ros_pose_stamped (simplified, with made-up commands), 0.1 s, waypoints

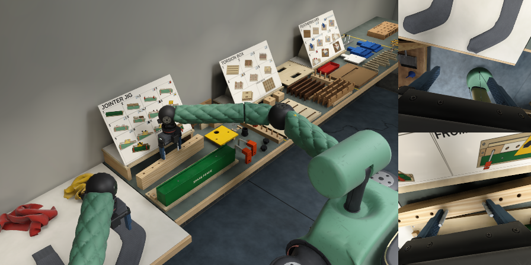R 986 -110 89, 0 0 -100, 7 -100 0, 97. L 599 450 273, 0 0 -100, 0 -100 0, 110. Base. Camera -220 821 1264, 60 -56 -58, -69 -72 -3
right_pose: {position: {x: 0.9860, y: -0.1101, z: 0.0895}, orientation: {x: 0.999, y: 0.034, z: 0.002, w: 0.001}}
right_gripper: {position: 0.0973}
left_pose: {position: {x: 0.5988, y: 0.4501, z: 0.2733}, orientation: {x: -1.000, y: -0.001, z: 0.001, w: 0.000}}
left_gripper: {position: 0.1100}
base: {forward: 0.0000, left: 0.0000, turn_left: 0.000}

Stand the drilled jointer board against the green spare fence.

right_pose: {position: {x: 0.9817, y: -0.1102, z: 0.0975}, orientation: {x: 0.999, y: 0.036, z: -0.002, w: 0.002}}
right_gripper: {position: 0.0830}
left_pose: {position: {x: 0.5988, y: 0.4501, z: 0.2733}, orientation: {x: -1.000, y: -0.001, z: 0.000, w: 0.001}}
base: {forward: 0.0000, left: -0.0001, turn_left: 0.000}
